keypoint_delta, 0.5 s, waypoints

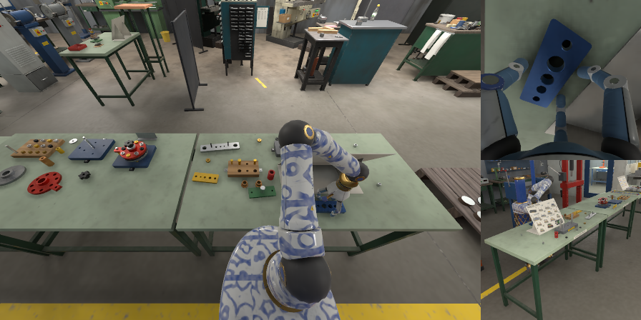R 431 733 352, 0 100 0, 3 0 100, 76, tips 0 -64 147, 33 19 147, -32 19 147. Base. Head 0 50. Camera 1603, 0 76 65, 100 0 0

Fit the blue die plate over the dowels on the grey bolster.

R500507500500501505500500496t500508500i498498500m502499500 B500500500 E499500
